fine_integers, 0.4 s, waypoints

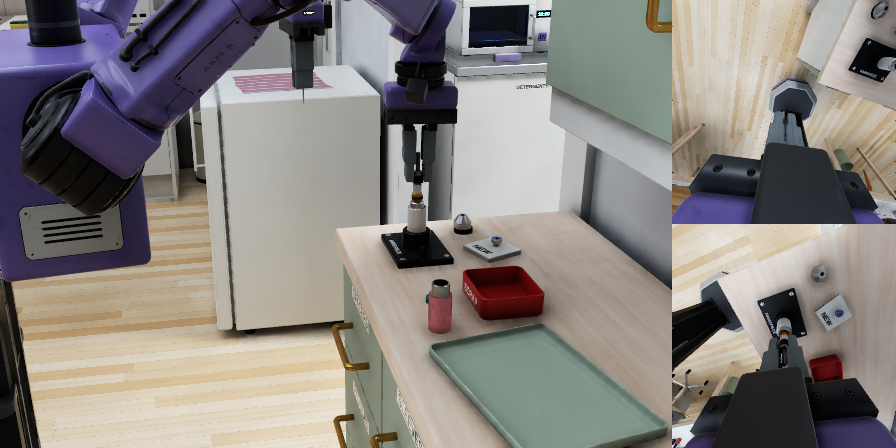R 509 -70 122, -1 0 -100, 96 -27 -1, 14. L 405 157 217, 0 0 -100, 0 -100 0, 5. Base. Camera 90 -1077 467, 26 89 -36, 96 -29 -2
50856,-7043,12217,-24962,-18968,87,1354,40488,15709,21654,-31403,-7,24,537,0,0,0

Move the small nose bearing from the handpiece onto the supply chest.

50857,-7029,12317,-25033,-19022,-42,2651,40288,15719,21660,-31404,-7,-2,0,12,1,1
